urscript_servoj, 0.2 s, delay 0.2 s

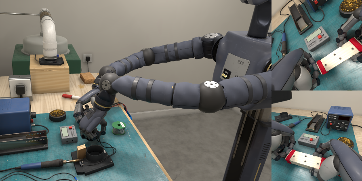R joints 67 35 -74 75 73 -37 48, 690 -98 22, 0 59 -81, 100 2 1, 30, tips 15 24 124, 23 68 125, 6 69 125, -10 43 56, -22 42 51. L joints 81 1 -84 41 68 -73 45, 682 8 12, -32 -3 -95, -95 -4 32, 0, tips 13 -38 106, 19 -54 109, 7 -45 62, -10 -43 56, -22 -41 51. Torso joints 699. Camera 859 745 533, -36 -85 -39, -93 35 9
servoj([1.1692, 0.6151, -1.2896, 1.3106, 1.2701, -0.6537, 0.8448]) # right
rq_move(176) # right
set_thumb([0.015, 0.024, 0.124]) # right
set_index([0.023, 0.068, 0.125]) # right
set_middle([0.006, 0.069, 0.125]) # right
set_ring([-0.010, 0.043, 0.056]) # right
set_little([-0.022, 0.042, 0.051]) # right
servoj([1.4217, 0.0179, -1.4726, 0.7240, 1.1910, -1.2801, 0.7887]) # left
rq_move(255) # left
set_thumb([0.013, -0.038, 0.106]) # left
set_index([0.019, -0.054, 0.109]) # left
set_middle([0.007, -0.045, 0.062]) # left
set_ring([-0.010, -0.043, 0.056]) # left
set_little([-0.022, -0.041, 0.051]) # left
set_torso([0.699])

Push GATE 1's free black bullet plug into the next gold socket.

servoj([1.1647, 0.6108, -1.2928, 1.3043, 1.2692, -0.6529, 0.8435]) # right
rq_move(216) # right
set_thumb([0.019, 0.058, 0.112]) # right
set_index([0.021, 0.051, 0.120]) # right
set_middle([0.006, 0.053, 0.118]) # right
set_ring([-0.011, 0.043, 0.056]) # right
servoj([1.3979, 0.1100, -1.3894, 0.8009, 1.2754, -1.2974, 0.7970]) # left
rq_move(240) # left
set_thumb([0.016, -0.032, 0.106]) # left
set_index([0.018, -0.062, 0.108]) # left
set_middle([0.007, -0.044, 0.070]) # left
set_ring([-0.010, -0.041, 0.061]) # left
set_little([-0.021, -0.040, 0.056]) # left
